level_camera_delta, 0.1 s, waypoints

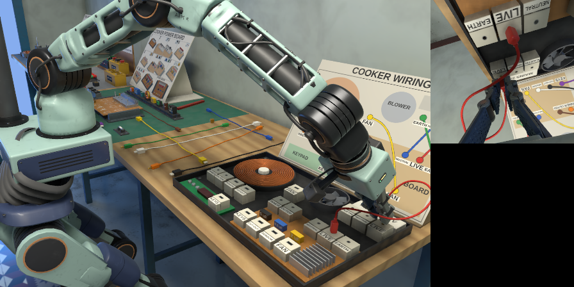R 305 387 618, 51 78 36, -55 -2 83, 11. Base. Camera 1257, 0 38 93, 100 0 0

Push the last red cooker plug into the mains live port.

R500516500500500500489 B500501500
